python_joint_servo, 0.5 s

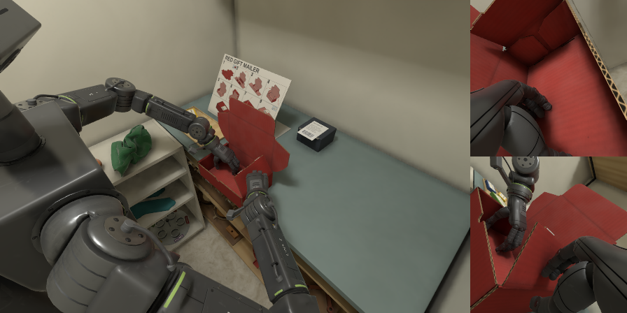R joints 37 57 -69 120 13 -21 38, 467 -90 879, 40 30 -87, 54 69 48, 28, tips 13 18 104, 17 56 105, 4 61 105, -11 61 102, -23 64 92. L joints 70 42 -103 92 87 -29 -22, 497 96 794, 1 -1 -100, -39 92 -1, 59, tips 13 -2 104, 17 -74 105, 3 -73 105, -11 -77 102, -23 -77 91. Torso joints 730. Base. Camera 124 -425 1488, 45 55 -70, 74 -67 -6
right.servo_j([0.645, 0.996, -1.208, 2.094, 0.231, -0.372, 0.662])
right.gripper.move(0.028)
right.move_thumb(0.013, 0.018, 0.104)
right.move_index(0.017, 0.056, 0.105)
right.move_middle(0.004, 0.061, 0.105)
right.move_ring(-0.011, 0.061, 0.102)
right.move_little(-0.023, 0.064, 0.092)
left.servo_j([1.223, 0.726, -1.794, 1.604, 1.521, -0.505, -0.382])
left.gripper.move(0.059)
left.move_thumb(0.013, -0.002, 0.104)
left.move_index(0.017, -0.074, 0.105)
left.move_middle(0.003, -0.073, 0.105)
left.move_ring(-0.011, -0.077, 0.102)
left.move_little(-0.023, -0.077, 0.091)
torso.move(0.730)
base.move(0.000, 0.000, 0.000)

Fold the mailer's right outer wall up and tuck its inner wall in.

right.servo_j([1.519, 0.815, -2.137, 1.854, 0.849, -0.001, 0.256])
right.gripper.move(0.033)
right.move_index(0.019, 0.066, 0.106)
left.servo_j([1.209, 0.717, -1.797, 1.585, 1.533, -0.501, -0.405])
left.gripper.move(0.060)
left.move_thumb(0.013, -0.004, 0.104)
left.move_index(0.018, -0.076, 0.105)
left.move_middle(0.003, -0.076, 0.105)
left.move_little(-0.023, -0.078, 0.091)
torso.move(0.729)
